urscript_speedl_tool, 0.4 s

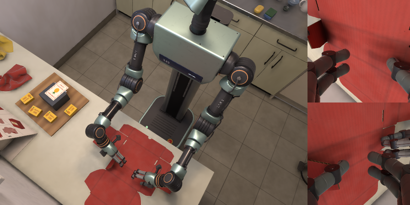R -88 1158 207, 46 77 -44, 64 -63 -44, 26, tips 0 -22 145, 12 20 147, -12 20 147. L 6 1190 130, -67 73 14, 60 64 -48, 53, tips 0 50 148, 12 -21 147, -12 -21 147. Base. Camera 1244, 7 90 43, 100 -8 0

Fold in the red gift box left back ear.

speedl(in_tool([0.082, 0.078, 0.077, -0.28, 0.31, 0.41]), a=5) # right
rq_move(204) # right
set_thumb([0.000, 0.000, 0.000]) # right
set_index([0.000, 0.000, 0.000]) # right
set_middle([0.000, 0.000, 0.000]) # right
speedl(in_tool([-0.023, 0.139, -0.129, -0.14, 0.07, 0.00]), a=5) # left
rq_move(199) # left
set_thumb([0.000, -0.076, -0.005]) # left
set_index([0.000, 0.000, 0.000]) # left
set_middle([0.000, 0.000, 0.000]) # left
set_base([0.000, 0.000, 0.000])
